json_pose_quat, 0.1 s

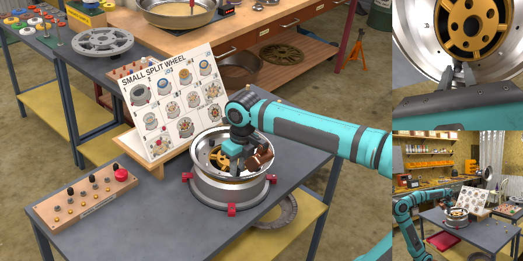R 414 162 108, 0 1 -100, 21 -98 -1, 25. Base. Camera -378 736 986, 70 -38 -60, -46 -89 2
{"arm": {"position": [0.414, 0.162, 0.108], "rotation": [0.003, -0.994, -0.108, -0.001], "gripper": 0.025}, "base": [0.000, 0.000, 0.000]}

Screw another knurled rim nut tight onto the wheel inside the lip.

{"arm": {"rotation": [-0.002, -0.994, -0.108, -0.001], "gripper": 0.011}}
